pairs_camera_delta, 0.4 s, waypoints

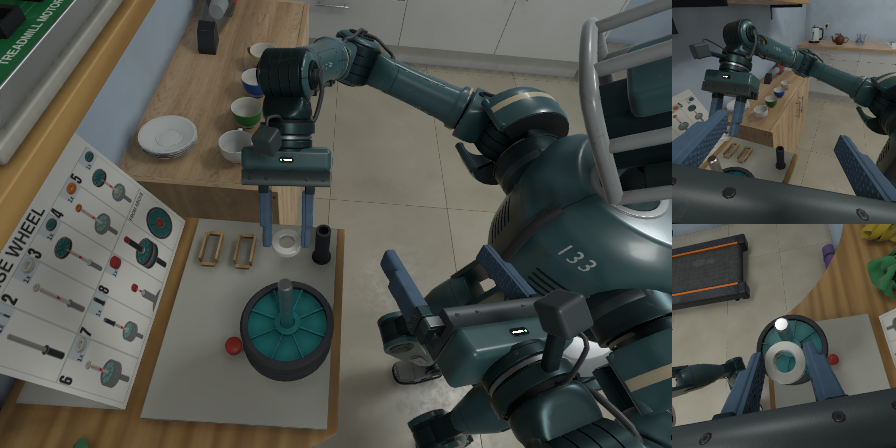R -67 18 566, -4 97 24, -100 -2 -8, 40. L 110 39 428, -31 -63 71, 92 -2 39, 110. Base. Camera 1625, 7 -59 -80

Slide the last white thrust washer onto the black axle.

R: position x=+0 y=+41 z=-21 rotation rx=+0.1 ry=+0.1 rz=+0.1 grip=-10 | base forward=+0 left=+0 turn_left=+0.0
